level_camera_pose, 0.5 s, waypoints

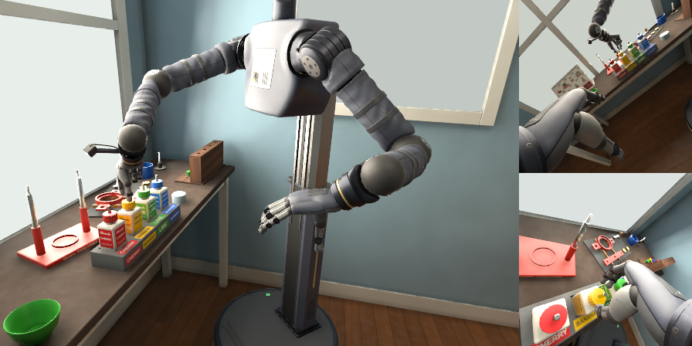R -386 408 922, 0 100 0, -49 0 87, 39, tips 13 20 124, 25 74 125, 6 73 125, -10 42 61, -22 40 55. L 81 347 602, -25 96 8, 92 26 -29, 96, tips 15 12 123, 21 -106 124, 4 -106 125, -13 -107 122, -28 -104 102. Base. Camera 1362, 1 33 94, 100 -4 0
R403602480500600500451500587039t500500500i500500500m500500500r500500500l500500500 L520587401475596508592526471096t500500500i500500500m500500500r500500500l500500500 B500500500

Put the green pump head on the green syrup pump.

R403599480500600500451500587040t502498501i499502500m500498499r500499505l501500503
